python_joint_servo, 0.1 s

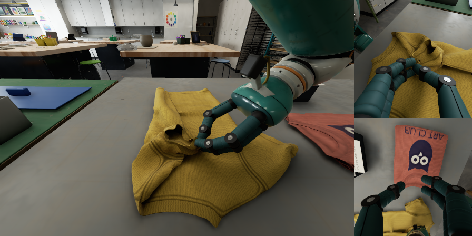R joints 83 94 -64 110 102 -89 -153, 418 -380 148, -9 -2 -100, -98 -16 9, 30, tips 0 -24 146, 12 24 147, -12 23 146. L joints 114 -14 -113 44 -60 113 92, 345 -50 38, -23 76 -61, 96 29 1, 0, tips 0 8 144, 12 -3 146, -12 -2 147. Torso joints 442. Base. Head 0 35. Camera 193 0 198, 82 0 -57, 0 -100 0
right.servo_j([1.456, 1.643, -1.112, 1.921, 1.773, -1.561, -2.663])
right.gripper.move(0.030)
right.move_thumb(0.000, -0.024, 0.146)
right.move_index(0.012, 0.024, 0.147)
right.move_middle(-0.012, 0.023, 0.146)
left.servo_j([1.998, -0.249, -1.977, 0.770, -1.045, 1.966, 1.604])
left.gripper.move(0.000)
left.move_thumb(0.000, 0.008, 0.144)
left.move_index(0.012, -0.003, 0.146)
left.move_middle(-0.012, -0.002, 0.147)
torso.move(0.442)
base.move(0.000, 0.000, 0.000)
head.move(0.001, 0.611)

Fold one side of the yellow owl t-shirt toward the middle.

right.servo_j([1.457, 1.642, -1.113, 1.921, 1.773, -1.561, -2.662])
right.move_index(0.012, 0.024, 0.146)
left.servo_j([1.996, -0.264, -1.976, 0.747, -1.045, 1.974, 1.598])
left.gripper.move(0.006)
left.move_thumb(0.000, 0.018, 0.144)
left.move_index(0.012, -0.017, 0.146)
left.move_middle(-0.012, -0.015, 0.146)
